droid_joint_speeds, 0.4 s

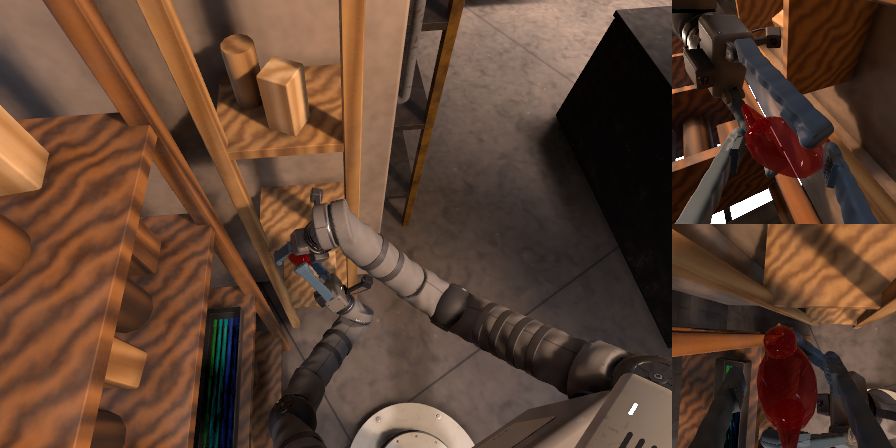R joints 50 -12 -30 88 140 143 -2, 610 76 999, 36 23 -91, -17 -94 -30, 86. L joints 45 6 -88 58 -35 -139 107, 602 77 993, 55 29 78, 83 -24 -50, 83. Camera 197 167 1838, 46 -21 -86, -47 -88 -4

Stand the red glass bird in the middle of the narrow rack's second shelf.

[0.00, 0.00, 0.00, 0.00, 0.00, 0.00, 0.00, 0.63, 0.00, 0.00, 0.00, 0.00, 0.00, 0.00, 0.00, 0.40]
